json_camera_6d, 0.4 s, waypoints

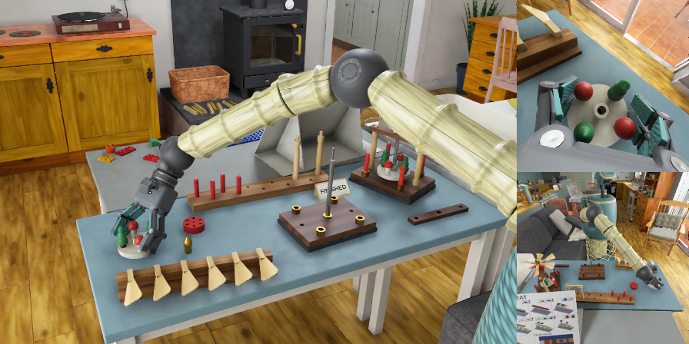R -295 162 1183, -42 89 -15, -79 -29 55, 88. Base. Camera 705, 1 -89 -45
{"arm": {"position": [-0.295, 0.162, 1.183], "rotation": [-0.446, -0.347, -0.825, -0.788, -0.286, 0.545], "gripper": 0.088}, "base": [0.000, 0.000, 0.000]}

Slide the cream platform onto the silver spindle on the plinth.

{"arm": {"position": [-0.287, 0.145, 1.177], "rotation": [-0.446, -0.347, -0.825, -0.788, -0.285, 0.546], "gripper": 0.078}, "base": [0.000, 0.000, 0.000]}
